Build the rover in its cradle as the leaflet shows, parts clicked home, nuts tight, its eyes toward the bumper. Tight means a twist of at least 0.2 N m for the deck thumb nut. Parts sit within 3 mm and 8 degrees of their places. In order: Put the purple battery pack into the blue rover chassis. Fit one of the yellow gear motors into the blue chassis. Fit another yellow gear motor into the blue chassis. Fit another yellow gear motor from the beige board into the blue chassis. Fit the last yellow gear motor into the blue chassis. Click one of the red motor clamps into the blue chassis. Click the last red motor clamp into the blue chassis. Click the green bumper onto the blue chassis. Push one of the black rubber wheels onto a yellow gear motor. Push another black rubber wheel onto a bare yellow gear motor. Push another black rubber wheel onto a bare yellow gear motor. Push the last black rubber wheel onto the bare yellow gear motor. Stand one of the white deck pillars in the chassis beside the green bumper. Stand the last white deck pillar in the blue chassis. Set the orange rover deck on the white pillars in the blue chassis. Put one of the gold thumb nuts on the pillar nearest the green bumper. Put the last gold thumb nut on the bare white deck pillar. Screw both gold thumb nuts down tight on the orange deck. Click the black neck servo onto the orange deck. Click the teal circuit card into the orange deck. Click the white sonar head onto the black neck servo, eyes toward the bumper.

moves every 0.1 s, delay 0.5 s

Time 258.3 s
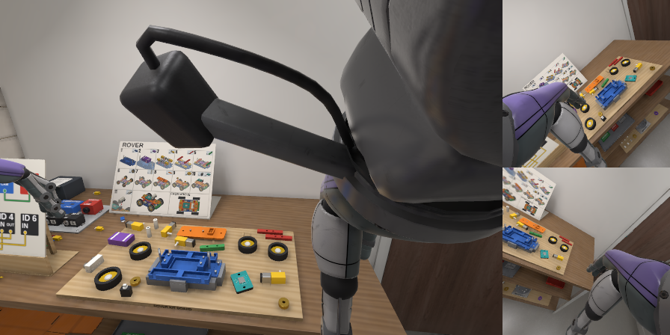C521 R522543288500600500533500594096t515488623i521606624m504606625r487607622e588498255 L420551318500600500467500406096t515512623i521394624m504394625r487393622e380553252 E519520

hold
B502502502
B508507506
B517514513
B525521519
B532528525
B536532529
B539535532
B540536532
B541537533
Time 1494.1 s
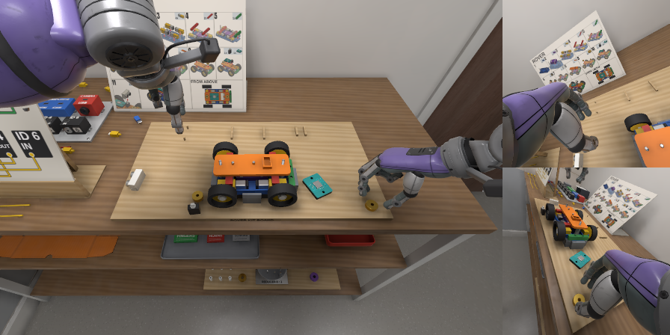C550 R568602314488598487428500570033t515523624i524571626m506571625r490540567e627535243 L464569338499600499530500404036t515480624i524429625m506428625r491460566e402523280 E500550

L496502501500499500500t500501500i500499500m500499500
L500500500r500500501
hold
R500501500
R500507499
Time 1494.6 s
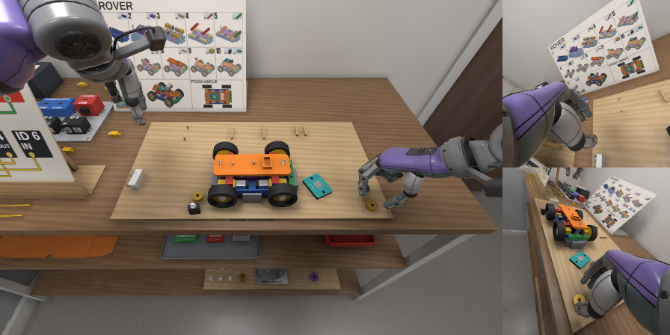C551 R568602314488598487428500570033t515523624i524571626m506571625r490540567e627535244 L446572342500600500541500409026t515474624i524432625m506432625r490460565e396526273 E500550

R500514499t500502500i500496500m500497500
R500517499t500505500i500494500m500495500
R500514499i500494500m500495500
R500509499t500504500i500494500m500495500
Rt500504500i500494500m500495500
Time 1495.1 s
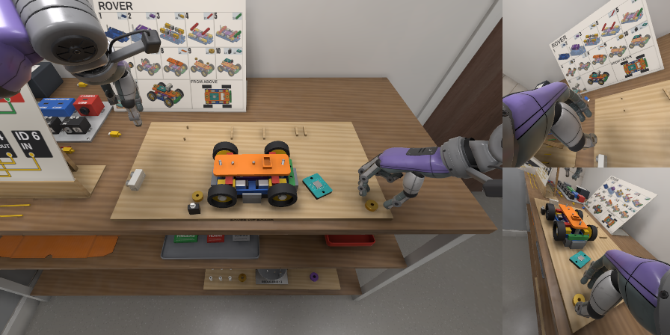C550 R568603314488598488428500570033t515523624i524571626m506571625r490540567e627535244 L446572342500600500541500409031t515476624i524431625m506430625r490460566e396526273 E500550

R501502500500501500500i500494500m500495500
Rt500499500i500494500m500495500
R501502499i500499500m500494500
Ri499500499
R500500499m500493499
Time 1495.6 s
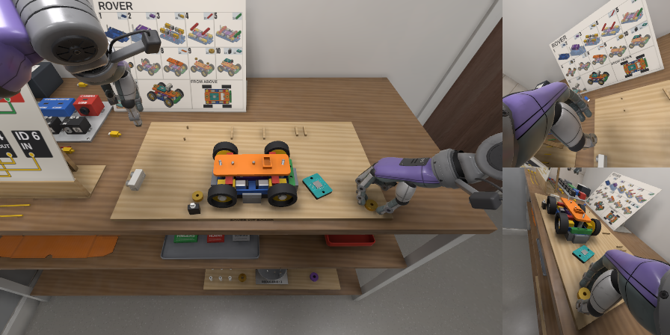C550 R568609314488598488428500570021t515528624i524563626m506565626r490540567e627536245 L446572342500600500541500409031t515476624i524431625m506430625r490460566e396526273 E500550

R496492500499501500500t500507499i499494499m500497498r500500499
R489481503499503500500t501513497i499491498m500496497r500500497
R476473508500506500500
R465472512500508499500r500500497
R461472513500509500500t501513497m500495498r500500497e491493526
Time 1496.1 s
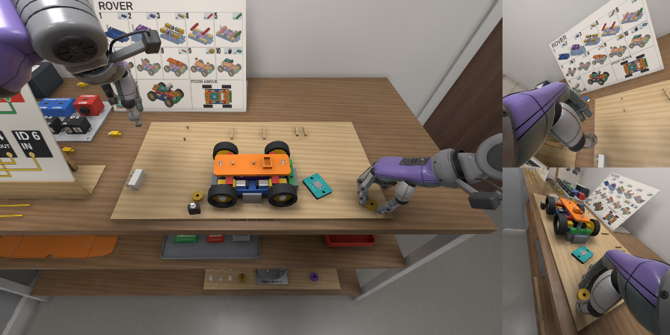C551 R568609314487599488429499570020t515526624i523561625m506561626r490540567e627536245 L446572342500600500541500409031t515476624i524431625m506430625r490460566e396526273 E500550

R460471514500510500500t501514496i499492497r500500497
R461470513500511500500t501516496m499494498r500500497
R461470512500511500500r500500497
R459472513500511500500i499496499m499490496
R458477514500511500500t501512497r500501497
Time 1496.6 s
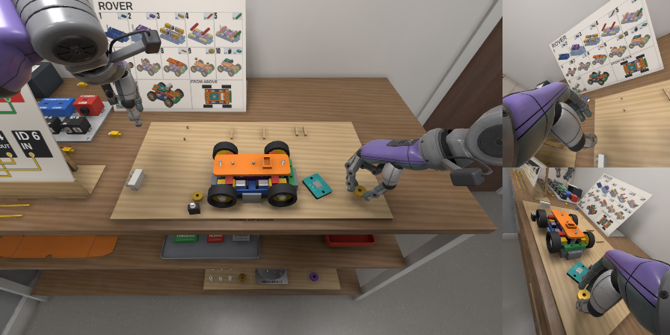C550 R554596318487598489437500578017t515527624i524558626m506561625r490540563e625534251 L446572342500600500541500409031t515476624i524431625m506430625r490460566e396526273 E500550

R457490514500510501500
R458502513501510501500e471499536
R469513510501508500500t499512497r500501499
R482517506501505500500
R494513502
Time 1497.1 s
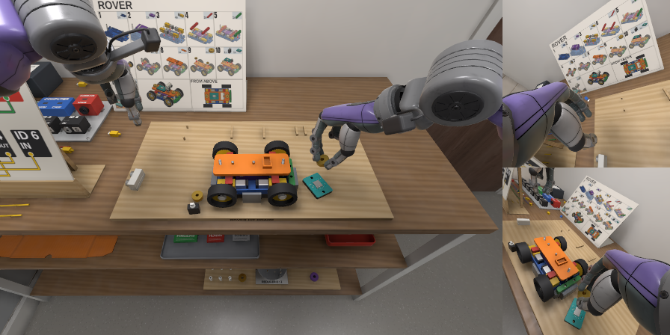C551 R534582325485599491453501588013t516531624i524554625m506562626r490541558e616530268 L446572342500600500541500409031t515476624i524431625m506430625r490460566e396526273 E500550

R499505500t498508498i499498500m500492497r499501499
hold
hold
R500500500500500502500i500499499
R501500500500500505500
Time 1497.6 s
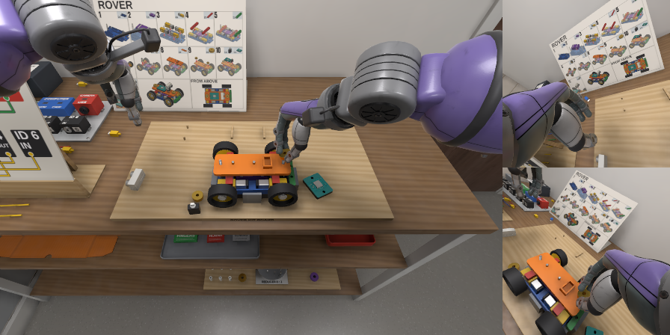C551 R520586330484599494464500593013t516530624i524554625m506562626r490542556e606532280 L446572342500600500541500409031t515476624i524431625m506430625r490460566e396526273 E500550

R503501500500499510500
R503501499501499515500
R504501499502499518500
R504501499502499518500
R504501500501499516500t499510497
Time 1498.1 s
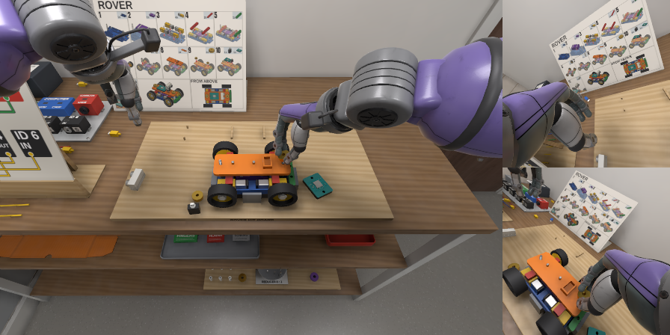C551 R520586330481598494464498593013t515530624i523554625m506562626r489543555e607532279 L446572342500600500541500409031t515476624i524431625m506430625r490460566e396526273 E500550

R503501500501499512500t499509498
R502503500501500508500
R500504500
R500505500t499509497
R500505500
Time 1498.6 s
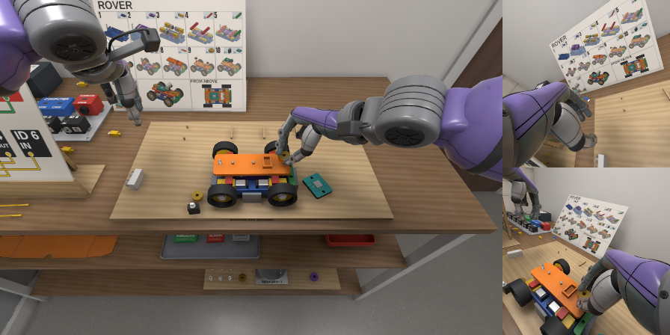C550 R520587329454589495464486592013t515530624i523554625m506562626r489543555e615538269 L446572342500600500541500409031t515476624i524431625m506430625r490460566e396526273 E500550

R500505500
hold
hold
hold
Rt500504499m500496498
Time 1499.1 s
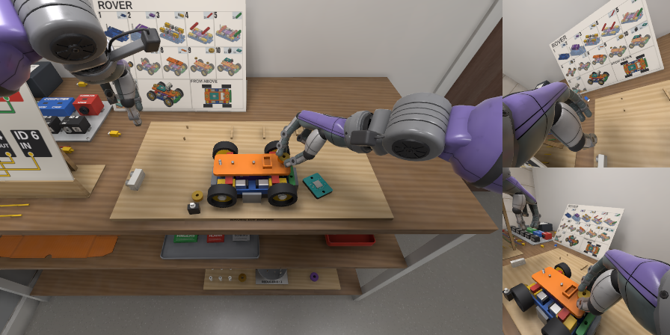C551 R521589329448585496465483592013t515530624i523554625m506562626r489543555e616540267 L446572342500600500541500409031t515476624i524431625m506430625r490460566e396526273 E500550

Rt500501500i500501500m500499500
Rt500499500m500501500
R500499500t500498500i500502500m500502500
Rt500498500i500503500m500502500
Rt500497500i500504500m500503500
R500498500t500495500i500512500m500506499r500499504
R499495500t500497500i500511501r500499505
R495484499501499498500t500499500i500509501m501503499r500499506e497490505
R487472497502497495500r501499505e494482511
R473465494503495490500i500502500r501499505e484480523
